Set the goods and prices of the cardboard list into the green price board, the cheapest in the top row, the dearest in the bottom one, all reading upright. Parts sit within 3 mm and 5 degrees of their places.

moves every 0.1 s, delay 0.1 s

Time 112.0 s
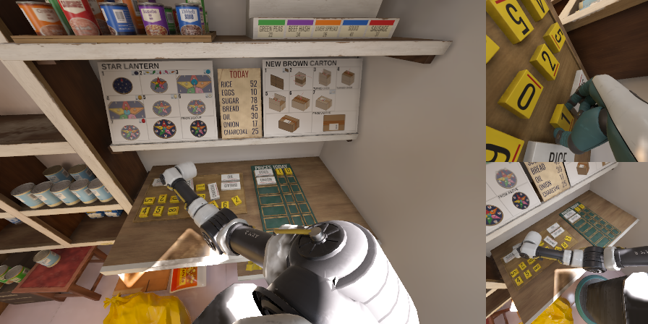C540 R414658391498588547400498500016t515525624i515569625m507543570r490540562l479540556e484611306 E455540

R502481498501501500500t500510498m500500497r500501497l501501498
R514480494501505500500
R528482488500509500500m500500497r500501498l500501498
R544488483500515499500
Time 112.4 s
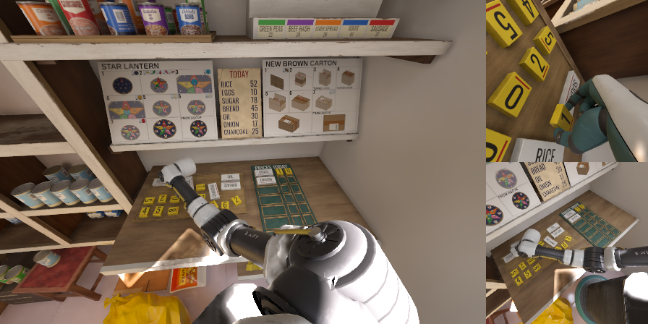C540 R415652391499588548400497502016t515525624i515569625m507543566r490541559l479540553e485612305 E455540

R552493481500518499500m500501498r500501498l500501498
R556498480500520499500
R557499480500520500500
R557499480500520500500m500501499r500502499
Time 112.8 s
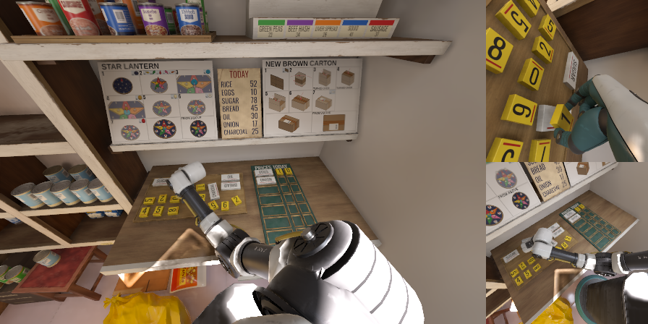C540 R433649385509588546403498523017t515525624i515569625m507544564r490541556l478542551e496624295 E455540

R557499480500520500500
R558499480500520499500
R558499480500520499500
R557499480500520499500
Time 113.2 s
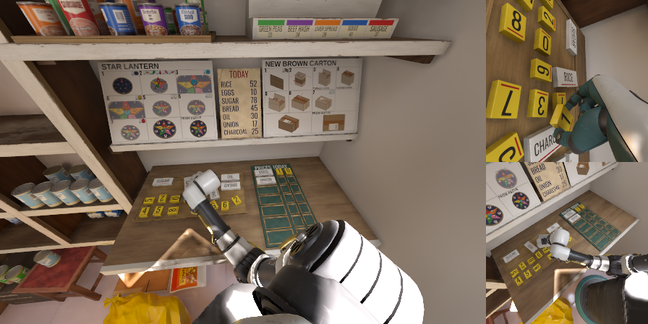C540 R455650377520588543412497548017t515525624i515569625m507545563r490543556l478542551e509633285 E455540

R557499480500520499500
R557499481500520499500
R558499481500520499500
R558499481499520499500
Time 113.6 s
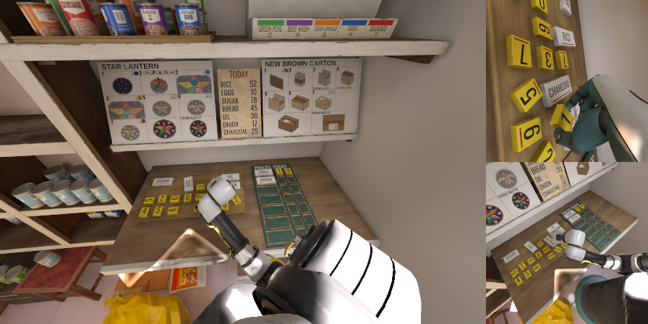C540 R477650370531588536427497568017t515525624i515569625m507545563r490543556l478542551e524636278 E455540

R556499481499520499500
R548499484500518499500
R538499487500514499500
R522499492500508499500
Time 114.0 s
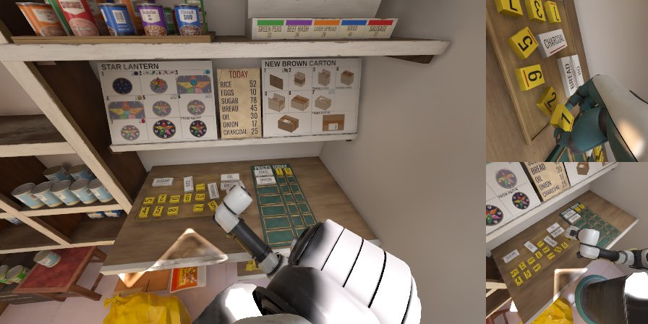C540 R499650363539588527447498585017t515525624i515569625m507545563r490543556l478542551e542635274 E455540

R509499496
hold
hold
hold
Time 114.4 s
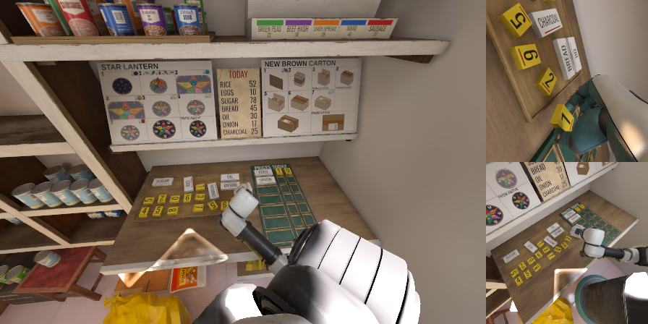C540 R505650360541588524453498588017t515525624i515569625m507545563r490543556l478542551e547634274 E455540

hold
R499499500
R498499501
hold
hold
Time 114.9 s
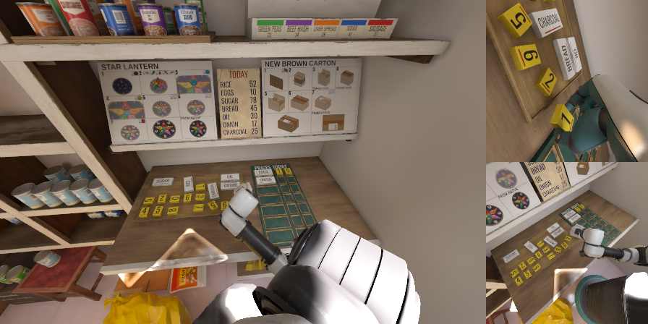C540 R505650361541588524453498588017t515525624i515569625m507545563r490543556l478542551e547634274 E455540

hold
B499501501
B494505505
B484512514
B474520524
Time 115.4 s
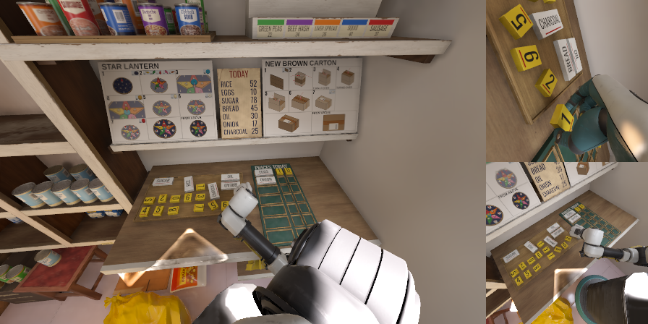C540 R505650360541588524453498588017t515525624i515569625m507545563r490543556l478542551e547634273 E455540

B465527531
B461530534
B461530533
B468525529
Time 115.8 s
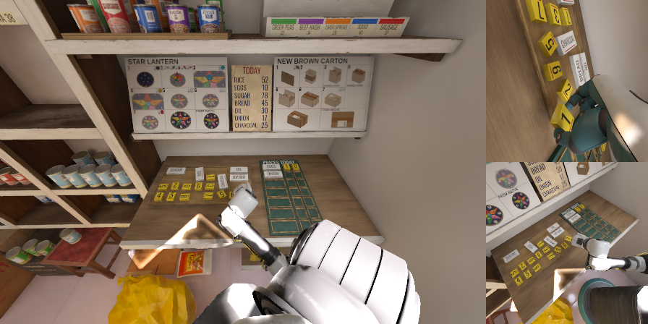C540 R505649360541588524453498588017t515525624i515569625m507545563r490543556l478542551e547634272 E455540

B477518521
B488509512
hold
hold
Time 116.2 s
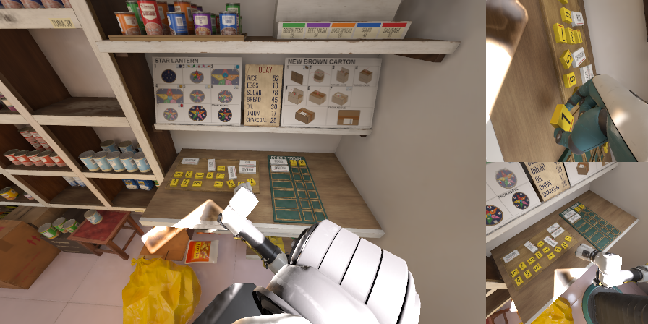C540 R505649363541588524453498588017t515525624i515569625m507545563r490543556l478542551e547634277 E455540

hold
hold
hold
hold
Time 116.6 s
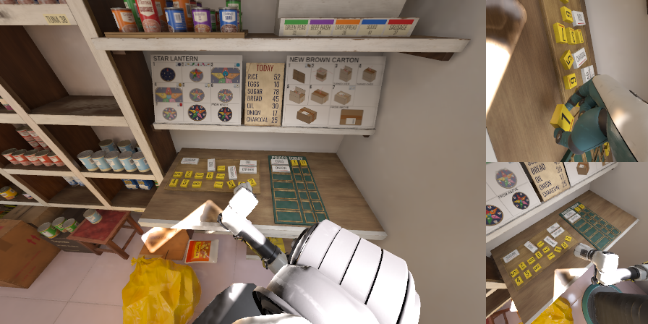C540 R505650361541588524453498588017t515525624i515569625m507545563r490543556l478542551e547634273 E455540

hold
hold
hold
hold
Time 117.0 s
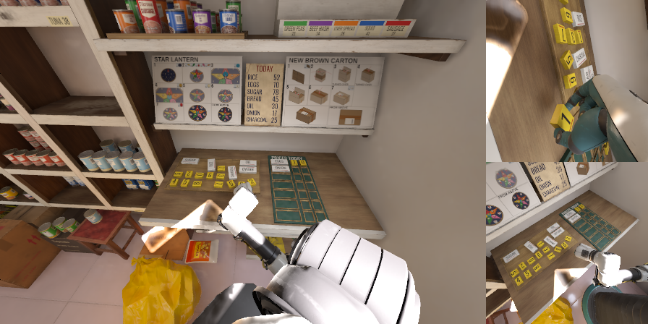C540 R505650361541588524453498588017t515525624i515569625m507545563r490543556l478542551e547634274 E455540

R499504499500501500500
R500510499
R501514499500502500500
R501513500
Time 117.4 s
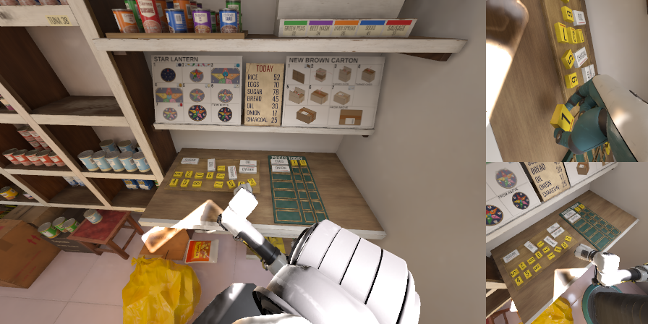C540 R505652361541588523454498589017t515525624i515569625m507545563r490543556l478542551e547634273 E455540

R500512500
R500511500
R499510499
R499509499
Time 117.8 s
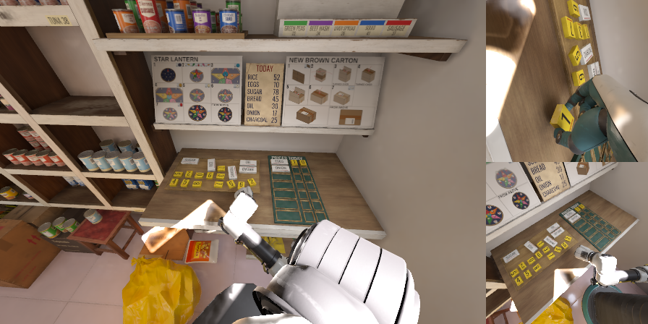C540 R505657361541588523455498589017t515525624i515569625m507545563r490543556l478542551e547634271 E455540

R499508499
R499506500
R499503500
hold
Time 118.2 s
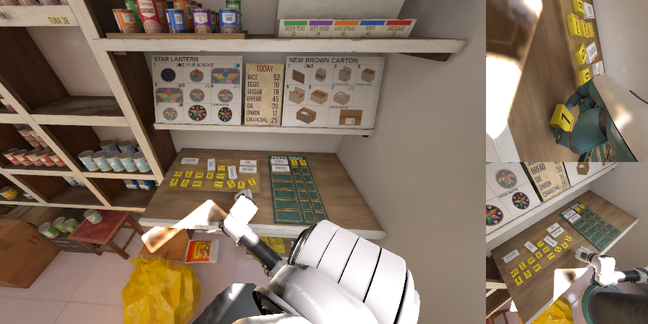C540 R505660361541588523455498589017t515525624i515569625m507545563r490543556l478542551e547635270 E455540

hold
Rt500507499i502492499
Rt500502500i501497500
Rt500499500i500501500
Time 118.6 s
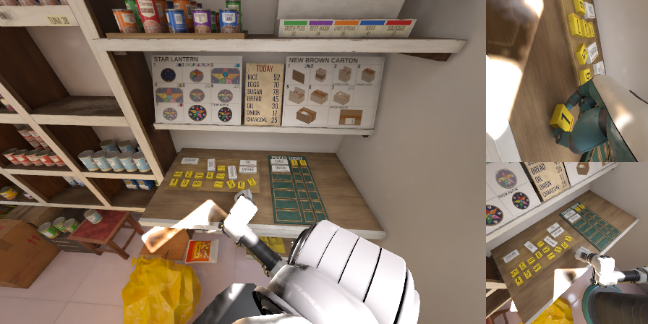C540 R505661361541588523455498589018t515524624i515569625m507545563r490543556l478542551e547635270 E455540

Rt500498500i499503500
hold
Rt500499500
Rt500499500i500501500m500499503r500498502l500499502
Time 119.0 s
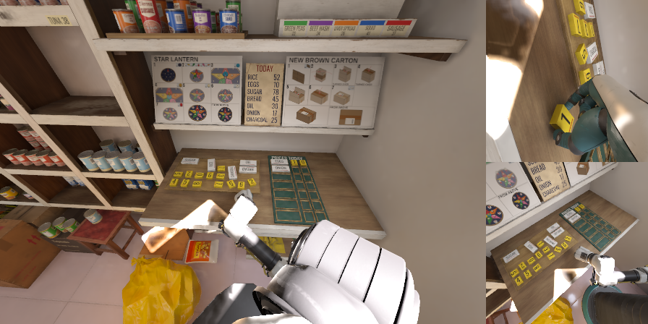C540 R505661361541588523455498589021t514522624i515572625m507545563r490543556l478542551e547635270 E455540

Rt500498500i500501500m500499506r500499504l500499503
R499498499i500501500m500500506r500497505l501497504
R499494499m500500506r500499506l501499505
R499490499m500500505
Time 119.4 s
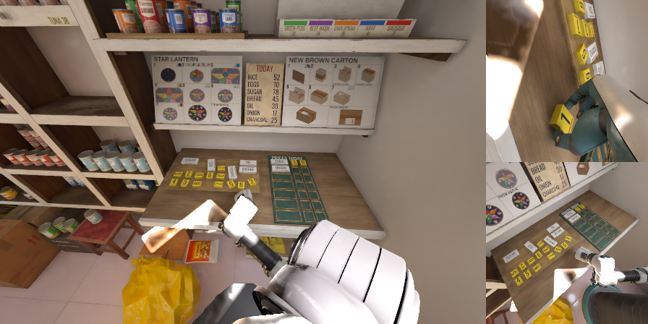C540 R505661361541588523455498589023t514521624i515573625m507544569r490540560l479539555e547635270 E455540

R499485500t501500500m500499504r500500504l500500503
R498483500m500500502
R496483501500495501500r500500502l500500502
R493486501499489502500m500500501
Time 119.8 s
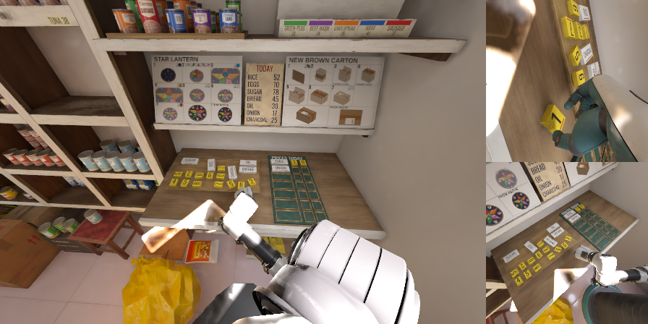C540 R505655361541588523454498589023t515520624i515573625m507544573r490540565l479539558e547634272 E455540

R491486502498484502500
R489486502498481503500
R488488502498480503500
R488492502498480503500
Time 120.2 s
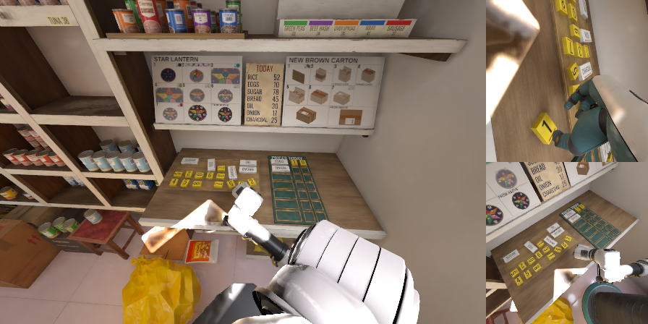C540 R502651362533590529437498577023t515520624i515573625m507543574r490540566l479539560e554632277 E455540

R488496502497480503500
R488498502497479503500
R489498502497479502500
R489499502496480502500
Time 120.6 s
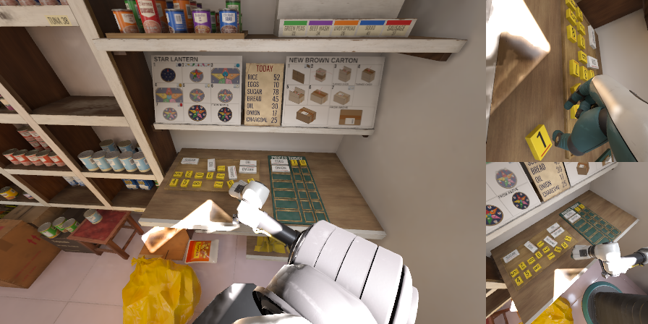C540 R497650363521592534418498558023t515520624i515573625m507543574r490540566l479539560e566624285 E455540

R490498502496480502500
R490499502496480502500
R491499502496480502500
R491499503495480502500
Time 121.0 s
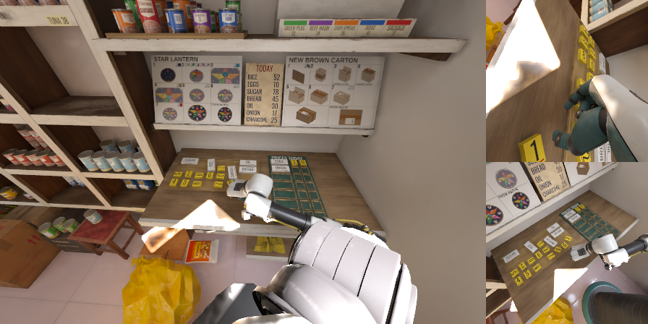C540 R493649364510594533406498534023t515520624i515573625m507543574r490540566l479539560e576612296 E455540

R492499503495480501500
R493499502495480501500
R495499502495480501500
R497498502494480500500
